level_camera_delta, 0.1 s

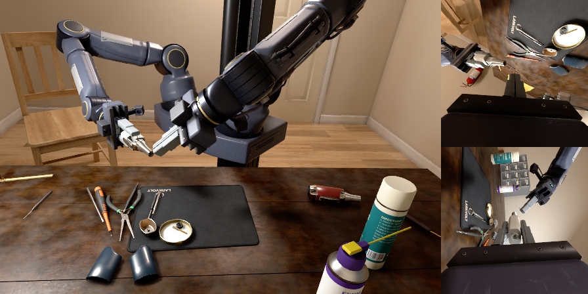R -182 326 627, 64 0 -77, 0 -100 0, 26. L -101 290 525, -70 70 13, 22 38 -90, 1. Camera 454, 3 47 88, 100 -6 0

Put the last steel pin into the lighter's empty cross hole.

R500500500500500500475 L495499513495507516502
